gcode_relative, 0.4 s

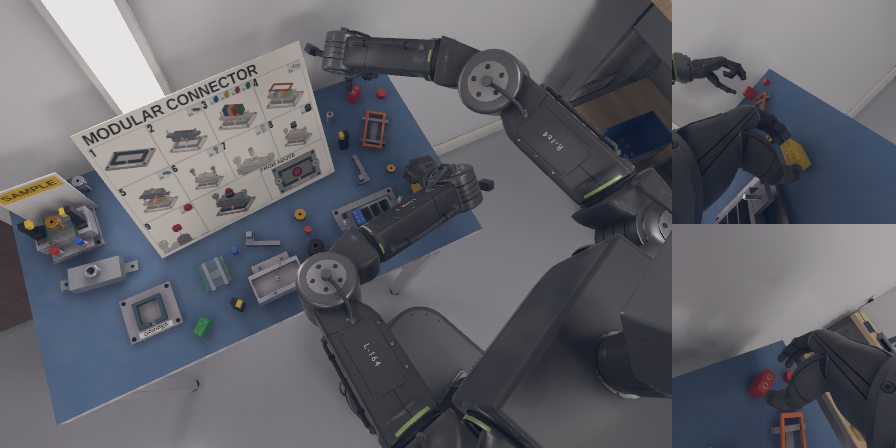R 670 -310 916, 0 1 -100, 11 -99 -1, 41, tips 13 12 104, 20 66 105, 5 66 105, -8 34 56, -18 33 51. L 395 -220 889, 0 0 -100, -87 49 0, 37, tips 13 -14 104, 20 -64 105, 5 -64 105, -8 -33 56, -18 -33 50. Base. Camera 282 230 1711, 21 -28 -94, -73 -68 4

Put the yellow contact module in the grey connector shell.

T2 G91 G1 X-0.1 Y0.4 Z-1.0 A0.0 B0.0 C0.0 S16.3
T2 M100 (thumb) 0.5 -9.1 -1.8
T2 M100 (index) -0.4 5.5 -1.2
T2 M100 (middle) 0.0 5.2 -1.2
T2 M100 (ring) 0.0 -0.6 -1.5
T2 M100 (little) -0.1 0.0 -1.0
